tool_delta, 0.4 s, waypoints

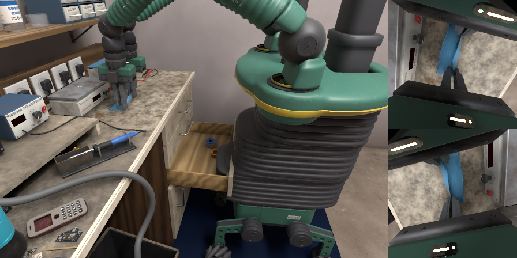R -248 356 866, -5 100 0, -99 -5 15, 3. L -262 356 758, -6 100 1, 99 6 -15, 9. Base. Camera 713, -1 52 86, 100 2 0

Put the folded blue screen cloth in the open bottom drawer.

R499502487500500500501 L499497488500500500497 B500500500
